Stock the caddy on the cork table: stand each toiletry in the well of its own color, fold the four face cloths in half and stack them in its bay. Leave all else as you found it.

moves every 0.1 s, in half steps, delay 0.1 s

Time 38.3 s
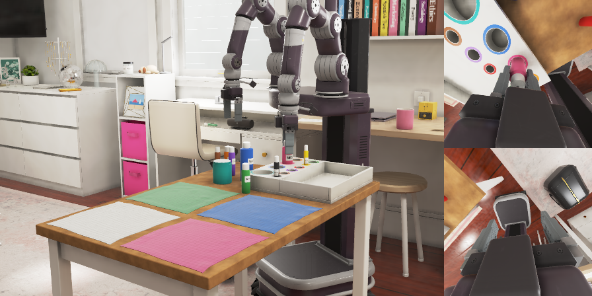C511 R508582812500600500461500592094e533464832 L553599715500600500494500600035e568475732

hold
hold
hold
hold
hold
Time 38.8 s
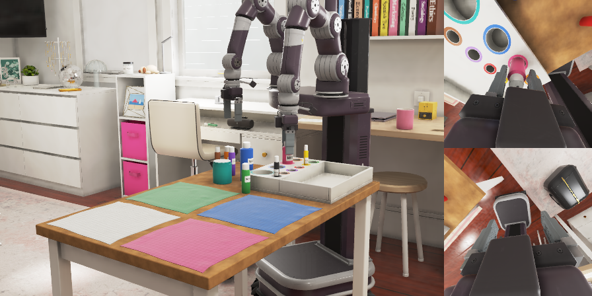C511 R508582812500600500461500592094e533464832 L553599715500600500494500600047e567475732

hold
hold
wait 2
L500490503
L500480503
L502464501
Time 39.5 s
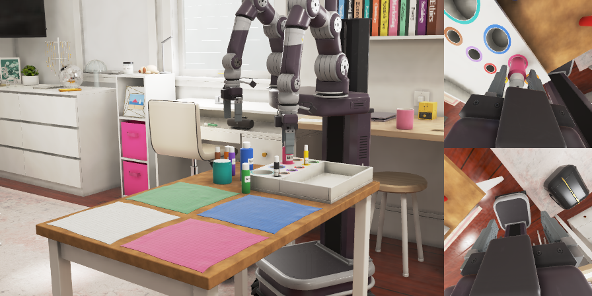C511 R508582812500600500461500592094e533464832 L553598715500600500494500600047e568475732

L503448502
L500430500
L497422498500498500497
L482438480500494500500
L469464461502488501500
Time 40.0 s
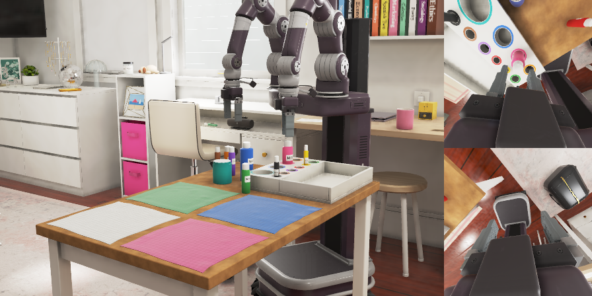C511 R508582812500600500461500592094e533464832 L552583714500600499493501600044e574465740

L455486443502482501500
L445496432500478500500
L442500429498476499500
L441498428500476500500
L442498427500476500500
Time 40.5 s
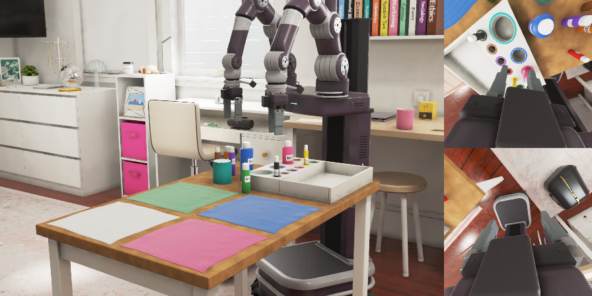C511 R508582812500600500461500592094e533464832 L539580698500600500476500597044e570469734

L442498427499476502500
L442500427497476500500
L441500428497476500500
L444500433497476500500
L451502441499478502500
